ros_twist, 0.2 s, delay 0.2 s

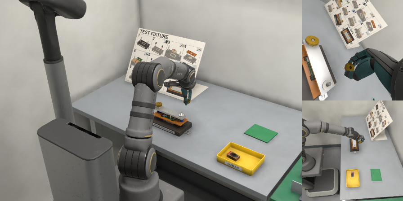R 567 155 123, 1 0 -100, 91 40 1, 21, tips 13 22 104, 20 56 106, 5 55 106. Base. Camera -611 -636 952, 66 56 -50, 62 -78 -5

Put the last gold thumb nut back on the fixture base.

twist: {linear: {x: -0.044, y: -0.008, z: -0.035}, angular: {x: 0.00, y: 0.00, z: 0.00}}
gripper: {position: 0.006}
thumb: {thumb_x: 0.000, thumb_y: 0.000, thumb_z: 0.000}
index: {index_x: 0.000, index_y: 0.000, index_z: 0.000}
middle: {middle_x: 0.000, middle_y: 0.000, middle_z: 0.000}
cmd_vel: {linear: {x: 0.000, y: 0.000}, angular: {z: 0.00}}
